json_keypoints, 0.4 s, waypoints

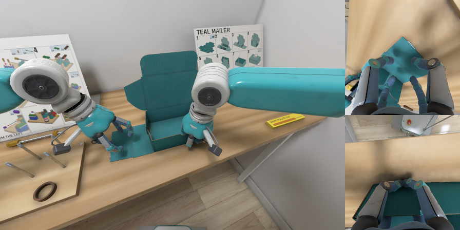R 396 -60 833, 11 6 -99, 47 88 10, 1, tips 0 -7 123, 8 0 123, 0 7 123, -7 0 122. L 379 164 861, 10 -33 -94, -28 90 -34, 51, tips 0 33 123, 32 0 123, 0 -32 123, -32 0 123. Base. Head 1 43. Camera 156 1 1169, 73 1 -68, 1 -100 0
{"right": {"points": [382.7, -66.5, 952.2, 390.7, -68.8, 832.0, 400.4, -50.6, 834.1], "thumb": [0.0, -7.4, 122.9], "index": [8.4, 0.0, 122.7], "middle": [0.0, 6.7, 122.5], "ring": [-7.0, 0.0, 122.2]}, "left": {"points": [367.3, 203.9, 973.3, 368.8, 196.3, 848.4, 388.9, 132.5, 872.8], "thumb": [0.0, 32.5, 122.9], "index": [32.5, 0.0, 123.3], "middle": [0.0, -32.0, 123.0], "ring": [-32.3, 0.0, 123.0]}, "base": [0.0, 0.0, 0.000], "head": [0.014, 0.755]}

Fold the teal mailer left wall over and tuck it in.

{"right": {"points": [383.4, -67.2, 938.3, 390.5, -69.8, 818.2, 399.9, -52.3, 820.0], "thumb": [0.0, 4.5, 116.1], "index": [-7.3, 0.0, 112.9], "middle": [0.0, -10.6, 112.3], "ring": [9.9, 0.0, 112.2]}, "left": {"points": [367.2, 202.8, 970.2, 363.7, 210.9, 839.3, 394.5, 116.0, 875.7], "thumb": [0.0, 50.4, 122.9], "index": [50.0, 0.0, 123.4], "middle": [0.0, -49.9, 123.0], "ring": [-50.0, 0.0, 123.0]}, "head": [0.012, 0.754]}
